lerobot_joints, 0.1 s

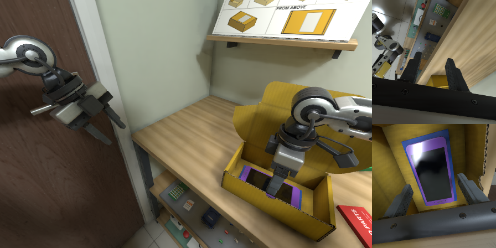R joints 89 61 -87 120 -89 92 4, 378 -237 860, 0 0 -100, -82 58 0, 82. L joints 124 58 -116 108 -62 66 -78, 443 192 958, 15 -38 -91, 83 -46 32, 44. Torso joints 305. Base. Head 0 34. Camera 129 0 1197, 83 0 -56, 0 -100 0
{"right_j1.pos": 89.2, "right_j2.pos": 60.9, "right_j3.pos": -87.2, "right_j4.pos": 119.7, "right_j5.pos": -89.2, "right_j6.pos": 92.3, "right_j7.pos": 4.1, "right_grip.pos": 75, "left_j1.pos": 124.5, "left_j2.pos": 57.8, "left_j3.pos": -115.9, "left_j4.pos": 108.0, "left_j5.pos": -61.9, "left_j6.pos": 66.5, "left_j7.pos": -78.1, "left_grip.pos": 40, "t1.pos": 305.4, "forward.pos": 0.0, "left.pos": 0.0, "turn_left.pos": 0.0, "pan.pos": 0.0, "tilt.pos": 34.0}

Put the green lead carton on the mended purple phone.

{"right_j1.pos": 93.1, "right_j2.pos": 64.6, "right_j3.pos": -83.7, "right_j4.pos": 121.7, "right_j5.pos": -84.0, "right_j6.pos": 97.3, "right_j7.pos": 2.9, "right_grip.pos": 78, "left_j1.pos": 124.5, "left_j2.pos": 57.8, "left_j3.pos": -115.9, "left_j4.pos": 108.0, "left_j5.pos": -61.9, "left_j6.pos": 66.5, "left_j7.pos": -78.0, "left_grip.pos": 41, "t1.pos": 305.4, "forward.pos": 0.0, "left.pos": 0.0, "turn_left.pos": 0.0, "pan.pos": 0.0, "tilt.pos": 34.0}
